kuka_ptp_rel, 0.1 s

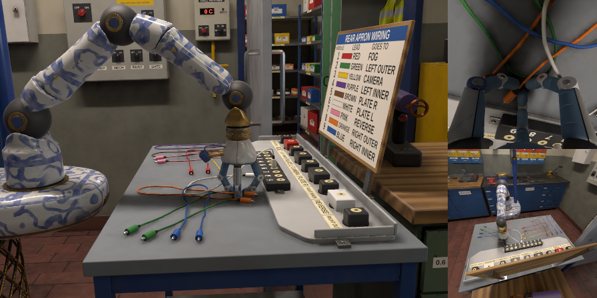R joints 5 43 -4 86 4 51 -91, 587 -72 849, 0 1 -100, 17 99 1, 13, tips 0 -15 132, 12 7 132, -12 8 132. Torso joints 494. Base. Camera 513 -1078 1203, 4 97 -22, 100 -4 -3

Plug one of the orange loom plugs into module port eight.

GRIP(6.0)
SET_index({index_x -1.0, index_y -0.3, index_z -0.1})
SET_middle({middle_x 1.0, middle_y -0.5, middle_z -0.1})
